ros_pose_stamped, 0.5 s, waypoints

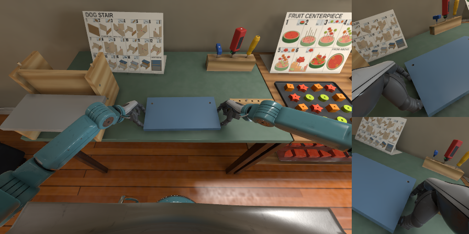R 503 -198 821, -2 40 -92, 100 1 -1, 39, tips 13 10 124, 15 85 126, 6 44 75. L 494 158 822, 1 -40 -92, -100 -4 0, 40, tips 14 -9 124, 15 -84 126, 6 -44 74. Base. Camera 133 1 1371, 56 1 -83, 2 -100 0
right_pose: {position: {x: 0.5034, y: -0.1977, z: 0.8213}, orientation: {x: -0.688, y: -0.697, z: -0.139, w: 0.149}}
right_gripper: {position: 0.0393}
right_thumb: {thumb_x: 0.0130, thumb_y: 0.0102, thumb_z: 0.1243}
right_index: {index_x: 0.0150, index_y: 0.0854, index_z: 0.1261}
right_middle: {middle_x: 0.0061, middle_y: 0.0436, middle_z: 0.0747}
left_pose: {position: {x: 0.4940, y: 0.1575, z: 0.8219}, orientation: {x: 0.707, y: -0.678, z: 0.145, w: 0.141}}
left_gripper: {position: 0.0398}
left_thumb: {thumb_x: 0.0138, thumb_y: -0.0092, thumb_z: 0.1243}
left_index: {index_x: 0.0151, index_y: -0.0844, index_z: 0.1256}
left_middle: {middle_x: 0.0061, middle_y: -0.0437, middle_z: 0.0744}
base: {forward: 0.0000, left: 0.0000, turn_left: 0.000}

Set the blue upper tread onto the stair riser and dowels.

right_pose: {position: {x: 0.5006, y: -0.1779, z: 0.8638}, orientation: {x: -0.675, y: -0.704, z: -0.155, w: 0.161}}
right_gripper: {position: 0.0201}
right_thumb: {thumb_x: 0.0157, thumb_y: 0.0238, thumb_z: 0.1229}
right_index: {index_x: 0.0161, index_y: 0.0728, index_z: 0.1244}
right_middle: {middle_x: 0.0061, middle_y: 0.0437, middle_z: 0.0705}
left_pose: {position: {x: 0.4915, y: 0.1396, z: 0.8636}, orientation: {x: 0.695, y: -0.684, z: 0.158, w: 0.153}}
left_gripper: {position: 0.0363}
left_thumb: {thumb_x: 0.0185, thumb_y: -0.0126, thumb_z: 0.1244}
left_index: {index_x: 0.0175, index_y: -0.0797, index_z: 0.1258}
left_middle: {middle_x: 0.0061, middle_y: -0.0437, middle_z: 0.0734}
base: {forward: 0.0000, left: 0.0001, turn_left: 0.000}
